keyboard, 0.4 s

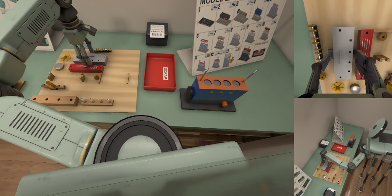R -290 405 464, 0 100 0, -4 0 -100, 72. Base. Head -8 61. Camera 449, 0 88 48, 100 0 0

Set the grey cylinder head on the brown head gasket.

> f2 x40
